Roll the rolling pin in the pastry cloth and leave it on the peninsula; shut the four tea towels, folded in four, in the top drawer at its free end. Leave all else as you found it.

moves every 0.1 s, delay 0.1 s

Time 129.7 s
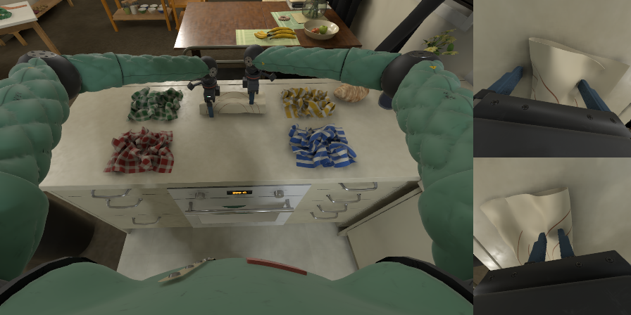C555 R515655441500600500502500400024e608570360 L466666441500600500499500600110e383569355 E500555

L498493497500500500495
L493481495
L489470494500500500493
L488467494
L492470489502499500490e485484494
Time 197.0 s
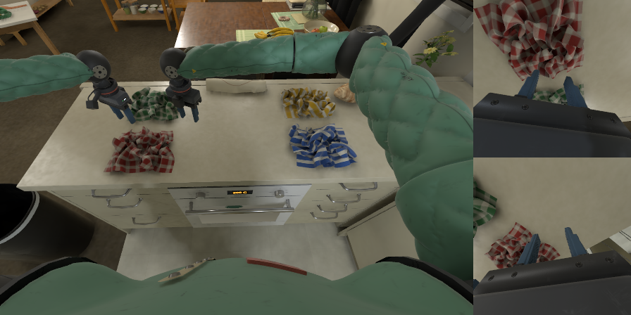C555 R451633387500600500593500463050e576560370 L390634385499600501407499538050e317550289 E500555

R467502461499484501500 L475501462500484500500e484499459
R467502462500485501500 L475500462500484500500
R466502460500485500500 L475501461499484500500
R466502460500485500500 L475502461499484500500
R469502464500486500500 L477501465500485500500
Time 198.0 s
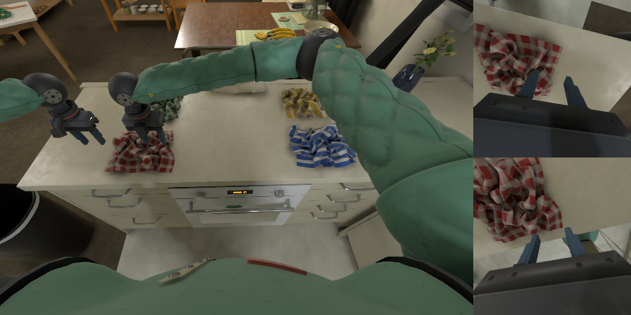C555 R426634359501600499600499501050e550562370 L371634358500600500400500498050e306551254 E500555

R501502497500506500500 L500502498500507500500
R502504497500513500500 L500503498500514500500
R502505498500516500500 L501504499500517500500
R502505499500516501500 L501505499500517500500
R502505498500517501500 L501505499500517500500
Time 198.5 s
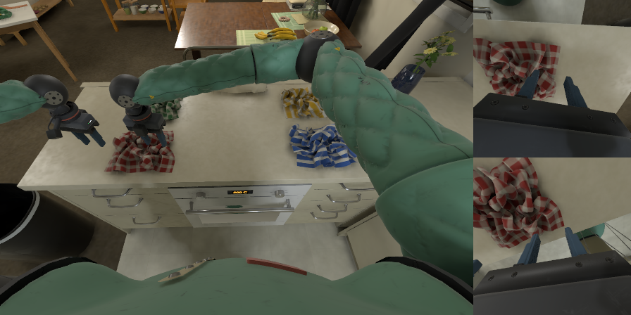C555 R427636358501600499599499484050e551563370 L371636358500600500401500517050e307551254 E500555

R503505497500517500500 L501505498500517500500
R502505497500517500500 L501505498500517500500
R502505498500516500500 L501505498500517500500
R502505498500516500500 L501505499500517500500
R503505498501517500500 L501505499500517500500
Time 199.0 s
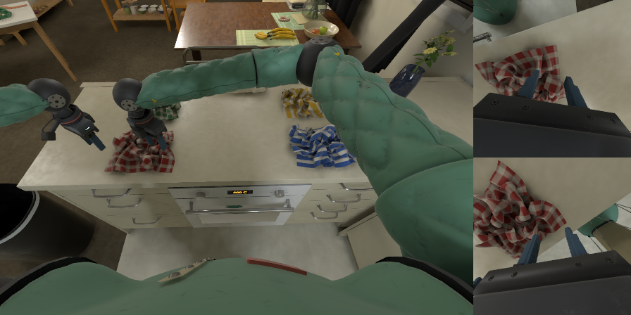C555 R427638358500600499589500455050e551566370 L371638358500600499412500547050e307552254 E500555

R503505498501516500500 L500505498500517500500
R502505498500516500500 L500504498501517500500
R502505497500516500500 L501504498501517500500
R502505497500516500500 L501504498500517500500e500498505
R502505498500517500500 L501505499500517501500e500497506
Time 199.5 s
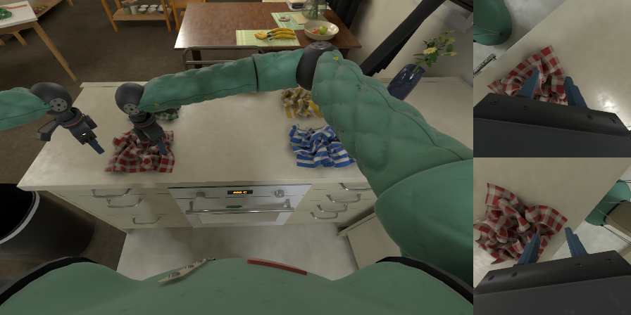C555 R428641357500600499572500430050e552569369 L371641357500600500431500572050e307552254 E500555

R502505498500516500500 L501504499500517501500
R503505498500516500500 L501505498500517500500
R502504498501516500500 L500505498500516500500
R502505497501517500500 L500505498500517500500
R502505497500517500500 L501504499500517500500
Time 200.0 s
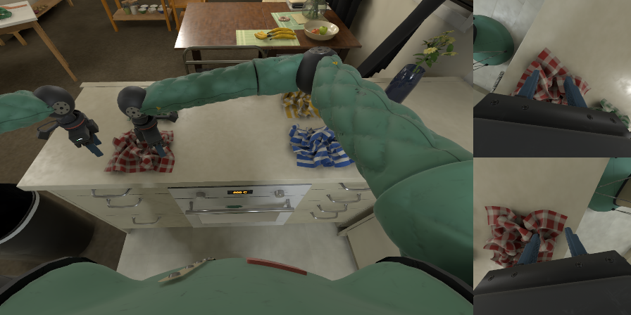C555 R428643356500600500545500411050e553572369 L371643357500600500459500591050e307552255 E500555

R503505498500516501500 L501504499500517500500
R503505498500516501500 L501505499500517500500
R502505498500516500500 L500505498500517500500
R502505498500516500500 L500504498500517500500
R502505497500516500500 L500504499501517500500
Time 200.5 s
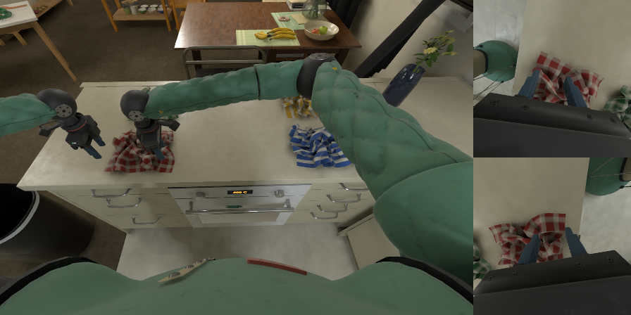C555 R429645356500600499520500402050e554575368 L370646357500600499486500599050e307552255 E500555

R502507497500515500500 L501507499501515500500
R501517498500510500500 L501517498500510500500
R501528499 L501528498
R501535499 L501534499
R501533499 L501533499e503502516
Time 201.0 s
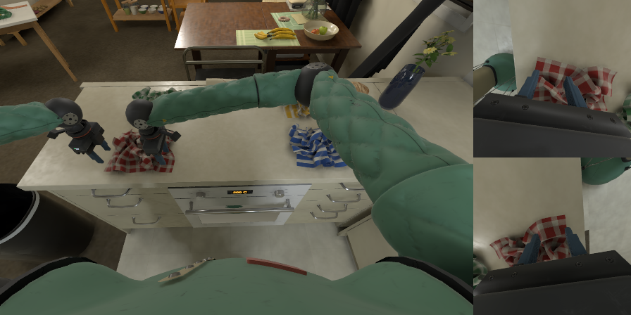C555 R429656355500600499502499400050e553583367 L370656357500600500504500600050e307554259 E500555

R501523499 L501523499e503501513
R501513499 L501512499
R501507499 L502508498
R502507499 L501506499
L501504499
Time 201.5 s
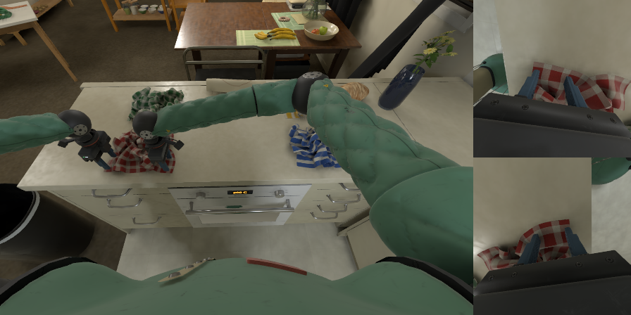C555 R429664355500600499502499400050e553586366 L370664357500600500504500600050e308555262 E500555

hold
hold
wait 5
R501501499 L501501499
R501502499 L501502499
R501503499 L501502499
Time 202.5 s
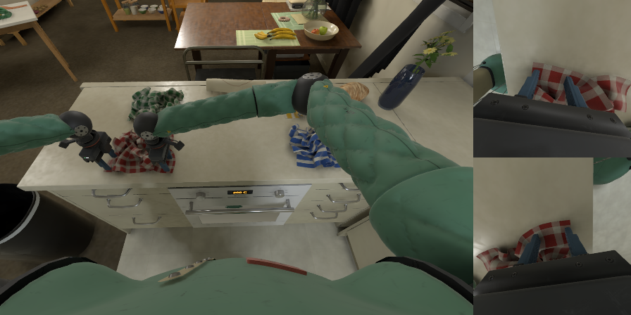C555 R430665355500600499502499400050e553587365 L370665357500600500504500600050e308555262 E500555

R501504499 L501502499
R501504499 L501503499
R501503499 L501503499
R501503499 L501503499
R501504499 L500503499
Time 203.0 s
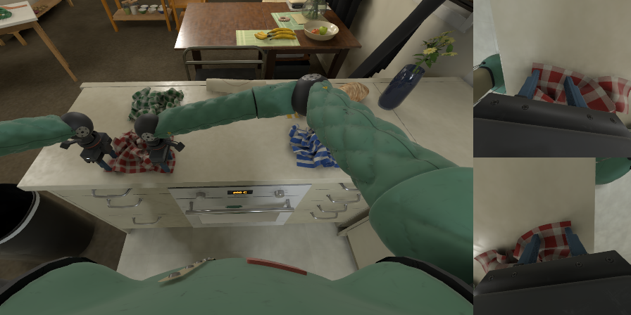C555 R429666356500600499502499400050e553588365 L370666357500600500504500600050e308556262 E500555

R501504499500500500493 L500503499500500500493
hold
R501504499500500500500
L501502499
R501503499500500500492 L501502499500500500492
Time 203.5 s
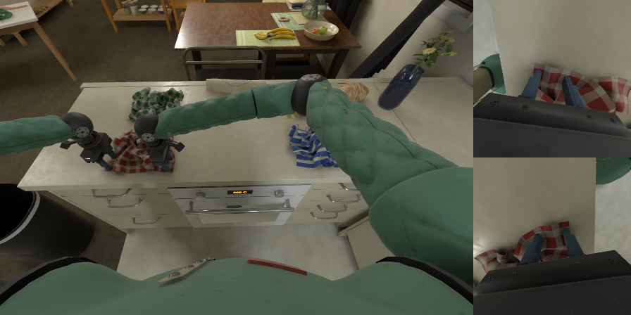C555 R429667356500600500502500400043e553588366 L370666357500600500504500600043e308556263 E500555

hold
hold
hold
R501503498500500500493 L500502499500500500493
hold
hold
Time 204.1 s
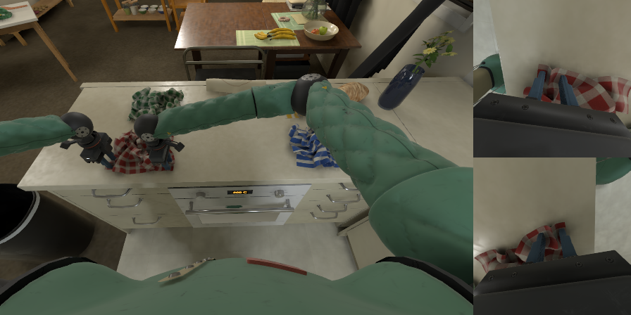C555 R429666356500600500502500400029e552588365 L370666357500600500504500600028e308556263 E500555

hold
R502503499500500500493 L501503499500500500493
hold
L501502499
hold
R501503499500500500492 L500502499500500500492
hold
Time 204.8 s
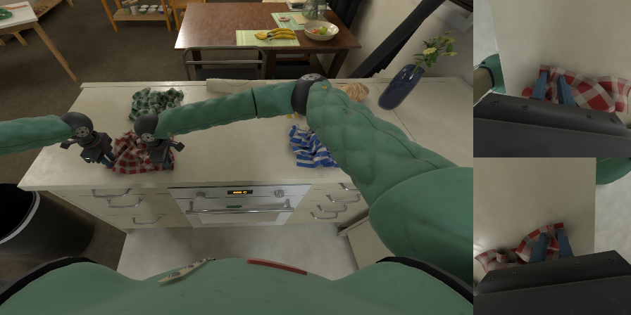C555 R429666356500600500502500400014e553588365 L370666357500600500504500600014e308556263 E500555

hold
hold
R501503499500500500494 L501502499500500501495
hold
L501503499
hold
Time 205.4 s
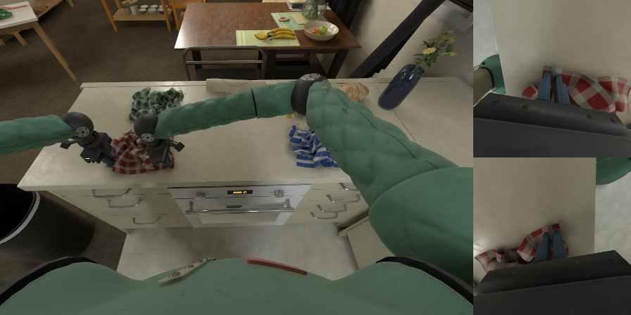C555 R429666356500600500502500400007e552588366 L370666357499600500504500600009e308556263 E500555

hold
L501502499
hold
hold
hold
hold
hold
hold
hold
L501503499
hold
L501502499
hold
L501502499500500500495
hold
hold
hold
L501503499
hold
L501502499
hold
hold
hold
hold
hold
hold
hold
hold
L501503499
hold
L501502499
hold
hold
hold
hold
hold
hold
hold
hold
L501503499
hold
L501502499
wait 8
L501503499
hold
hold
L501502499
hold
hold
hold
hold
hold
R502502499 L501501499
R502494500 L502493500
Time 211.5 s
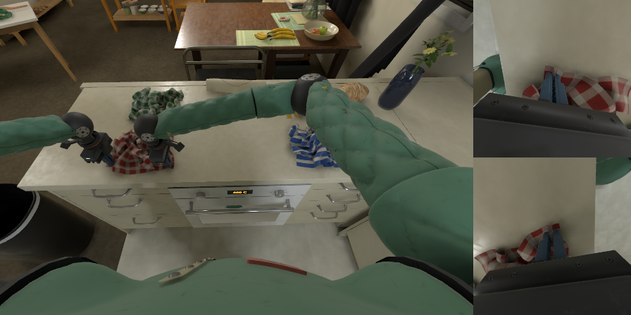C555 R429666356500600500502500400007e553588365 L370666357499600500504500600003e308556263 E500555

R503484501500500501495 L503484501500500500490
R503476502500500501494 L503477501
R504476502 L504477500
R502485500 L503486499
hold
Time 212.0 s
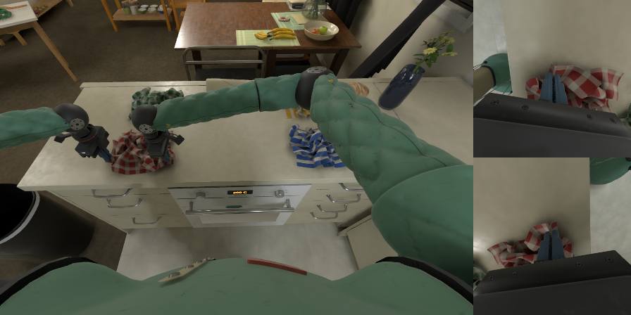C555 R430657357499600500502500400003e555583367 L371657357499600500504500600003e308554260 E500555

hold
hold
hold
hold
R511486500 L507486500500499500500
R520473503 L513473501
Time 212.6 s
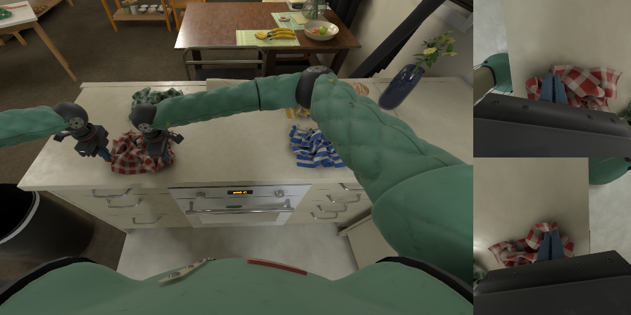C555 R431657357499600500502500400003e556582367 L371657357499600500504500600003e308554260 E500555

R525465505 L516465502500498500500
R524467503 L516467501
R523467503500501499500 L515467501
R523467503 L514467501500499500500
R524466504 L514467501500498500500
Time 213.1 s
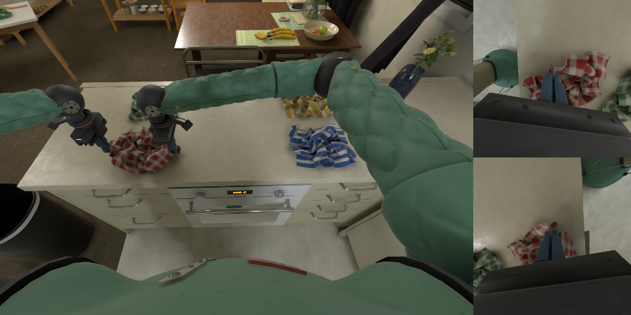C555 R441641359499600500502500400003e566573369 L378641359500600500502500600003e307552260 E500555

R524467504 L516467502
R524467504e511490499 L516466502500499500500e502491510
R524467504e520480500 L515466502500499500500
R524467503e521476500 L515466501500498499500
R524467503e521480498 L516468500e504493511
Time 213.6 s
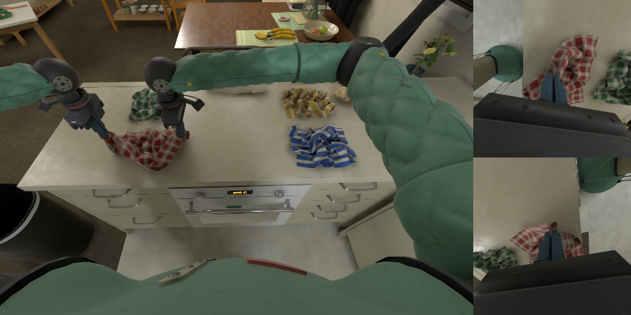C555 R453623362500600500502500400003e578564369 L385623360500600501499499600003e308549263 E500555

R528469502e525485496 L521468502500499500500
R532471502 L528472502
R535475502 L531475501
R534473502 L531473501
R533473501 L530472502
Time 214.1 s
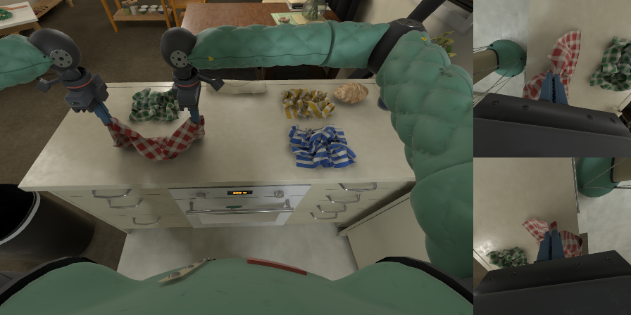C555 R468608364500600500502500400003e594555367 L397608361500600500498500600003e310546271 E500555

R534473501 L530473502e511487528
R535473502 L531473501
R535474502 L531473501
R534472502e528483488 L531472501
R534474501e527483487 L531473502
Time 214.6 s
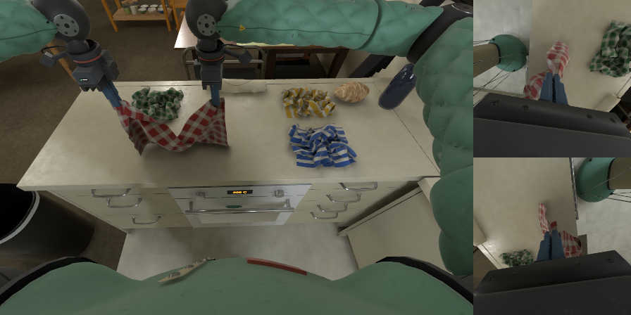C555 R485592365500600500502500400003e611547362 L412592363500600500498500600003e314539284 E500555

R534473501 L530473501
R534474501 L530474501
R534473501 L531473502
R535473501 L531473501e519482528
R535473502 L531472501e520480527
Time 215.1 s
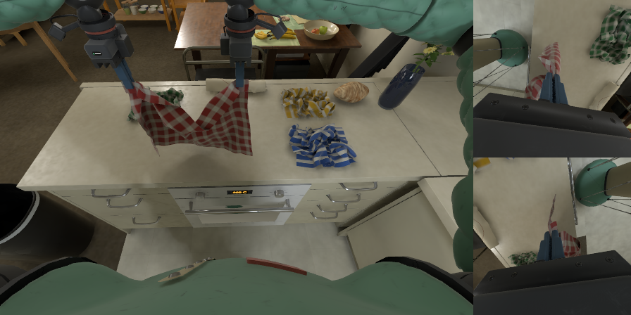C555 R502578367500600500502500400003e626539354 L427578365500600500498500600003e321532297 E500555

R534473502 L530473501e520482526
R533473501 L531473502e521482526
R533474501 L530474502
R535473502 L531473501
R533475502 L529475501
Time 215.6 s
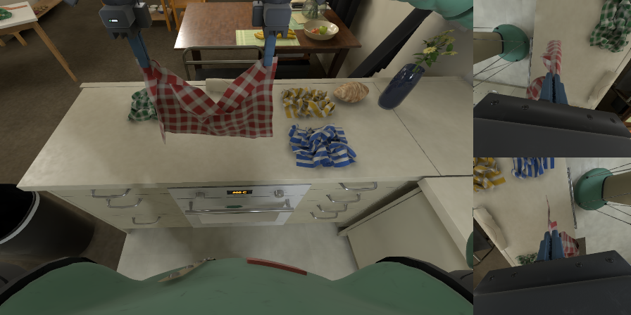C555 R519564368500600500502500400003e640533344 L443564366500600500498500600003e331521310 E500555

R521484500 L519484500
L507495499
hold
R498500499
hold
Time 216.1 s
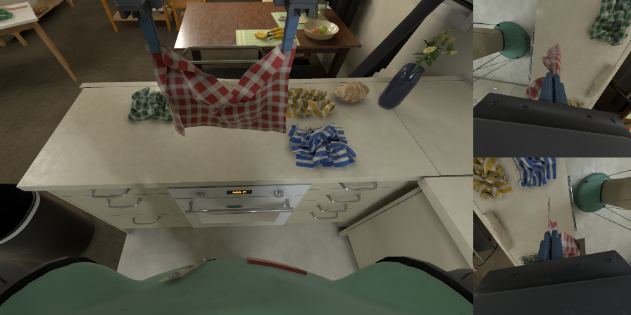C555 R528557369500600500502500400003e646531339 L450557367500600500498500600003e336517316 E500555

hold
hold
hold
hold
hold
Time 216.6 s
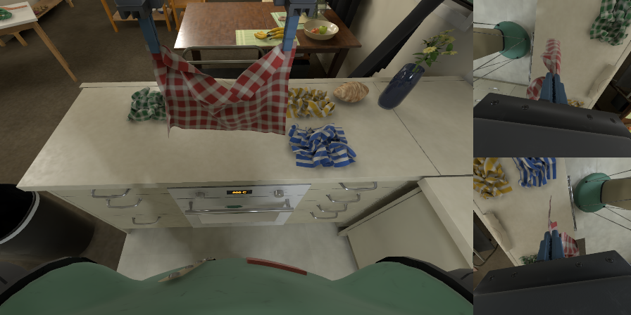C555 R528557369500600500502500400003e646531339 L450557367500600500498500600003e336517316 E500555

hold
hold
hold
hold
hold
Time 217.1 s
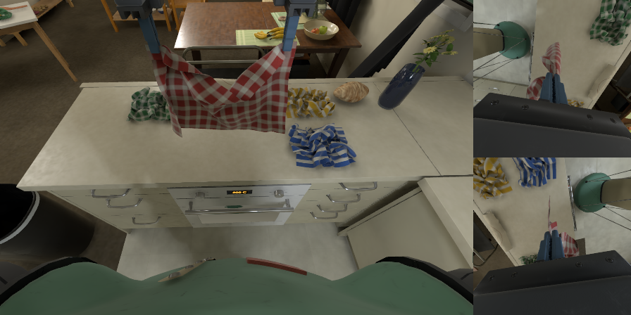C555 R528557369500600500502500400003e646531339 L450557367500600500498500600003e336517316 E500555

hold
hold
hold
hold
hold
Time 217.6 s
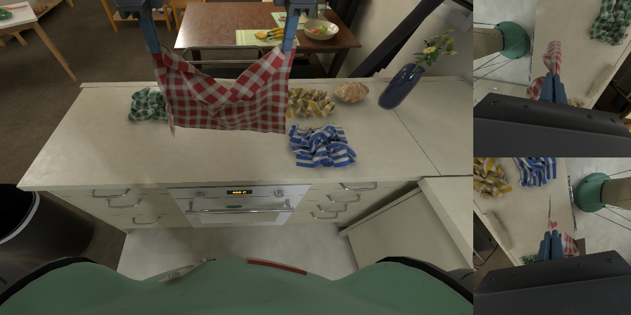C555 R528557369500600500502500400003e646531339 L450557367500600500498500600003e336517316 E500555

hold
hold
hold
hold
hold
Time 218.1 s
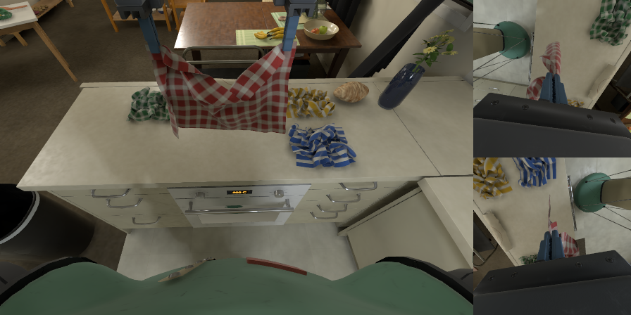C555 R528557369500600500502500400003e646531339 L450557367500600500498500600003e336517316 E500555

hold
hold
hold
hold
hold
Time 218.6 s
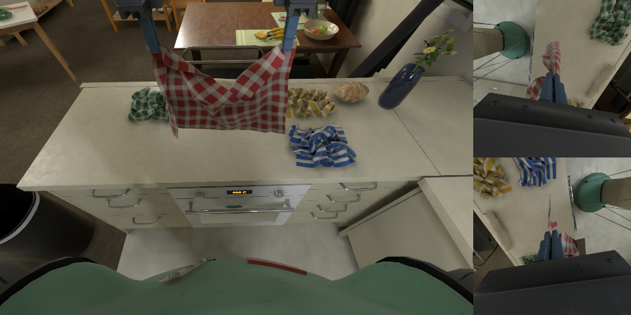C555 R528557369500600500502500400003e646531339 L450557367500600500498500600003e336517316 E500555

hold
hold
hold
hold
L490500498
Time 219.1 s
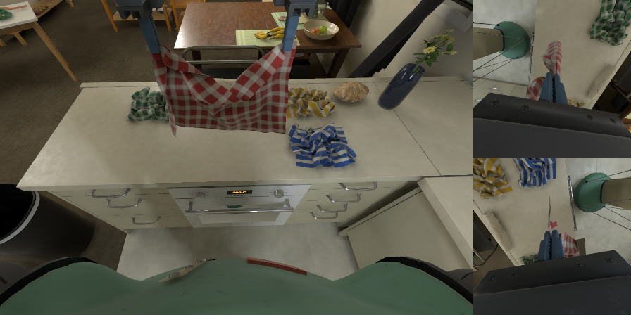C555 R528557369500600500502500400003e646531339 L450557367500600500498500600003e336517316 E500555

R499501498500499500500 L480500497500499500500
L474500496e486505483
R498500498 L474500496e486505483
R499500498500499500500 L475500497e487507484
R499501498 L476501497e488507484
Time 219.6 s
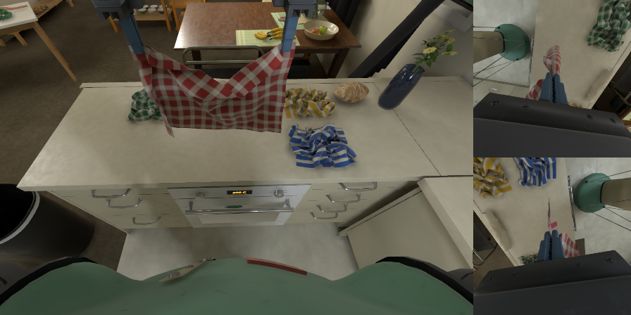C555 R527557369500600500503500400003e646532340 L438557366500600500497500600003e329521306 E500555

R499501499500499500500 L476500497500499500500e488506483
L477500497
R500501498 L486500497
L496501498
L501500499
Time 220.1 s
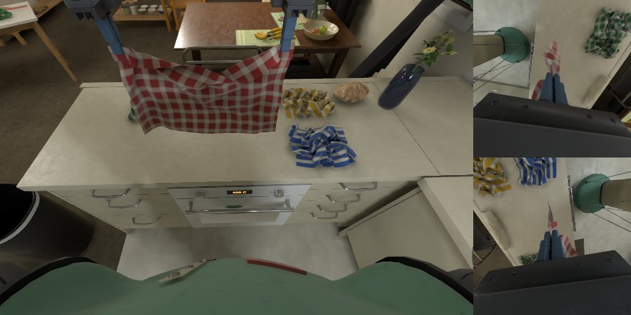C555 R527557369500600500504500400003e645532340 L429557365501600500496500600003e324523299 E500555

hold
hold
hold
hold
R501500498
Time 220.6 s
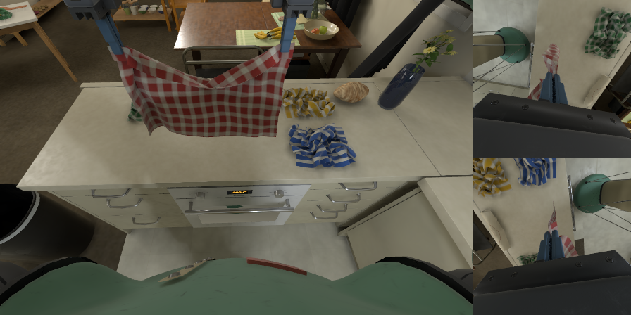C555 R527557369500600500504500400003e645532340 L429557365500600500496500600003e324523299 E500555

R501500498
hold
hold
hold
R503500498 L499500498
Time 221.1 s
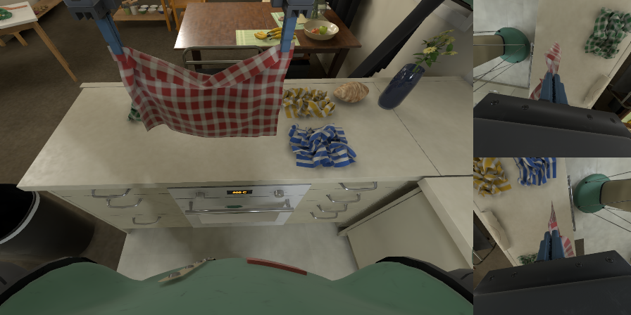C555 R527557369500600500504500400003e645532340 L429557365500600500496500600003e324523299 E500555

R505500499 L496500498
R507501499 L495500499500499501500
R507501499 L496500499
R507500499 L496500499
R506500499 L495501498
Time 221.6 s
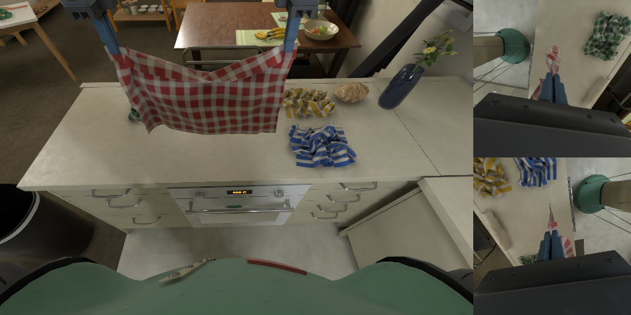C555 R529557369500600500504500400003e647532339 L427557365500600500496500600003e323523298 E500555

R506500499 L495501498
R506501498 L496500498
R506501498 L496500499
R507501499e502498497 L496500499
R507500499 L496500499
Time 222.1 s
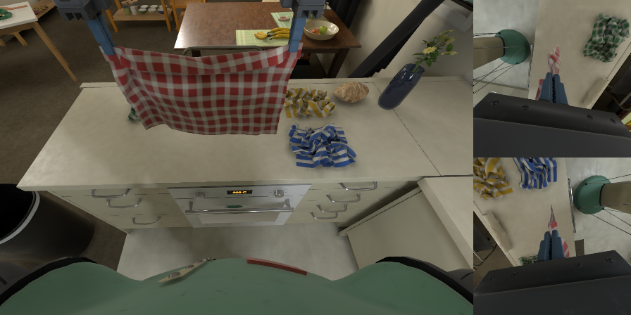C555 R532557369500600500504500400003e649532337 L424557365500600500496500600003e322524296 E500555

R507500499 L495500499
R506500499 L495500498
R506500499 L495500498
R506500499 L495500499
R500501499 L502500499
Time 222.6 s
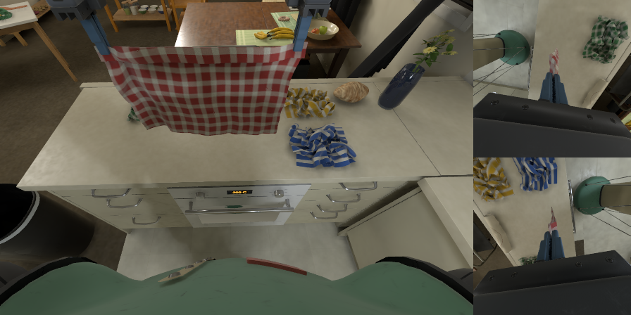C555 R534557369500600500504500400003e651532335 L421557365500600500496500600003e320525294 E500555

hold
hold
hold
R501500498
hold
